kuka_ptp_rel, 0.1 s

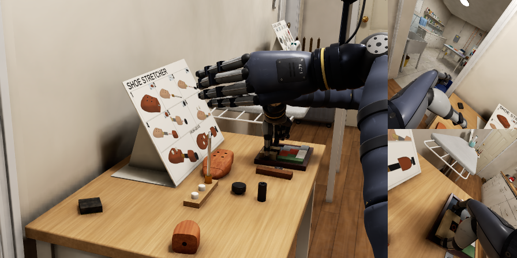R joints -28 61 26 110 31 -109 112, 300 -605 36, 0 1 -100, -38 -92 -1, 68, tips 16 5 124, 24 88 125, 6 88 125, -10 43 56, -22 41 51. L joints 56 23 -42 136 20 -89 117, 497 -3 370, 42 -83 -36, -90 -43 -7, 96, tips 15 12 123, 21 -106 124, 4 -106 125, -13 -107 122, -28 -104 102. Torso joints 683. Base. Camera 600 750 518, -5 -95 -30, -100 5 2

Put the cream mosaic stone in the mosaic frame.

R: PTP_REL {A1 0.07, A2 -0.10, A3 -0.28, A4 -0.11, A5 -0.13, A6 0.18, A7 0.09}
R: GRIP(53.1)
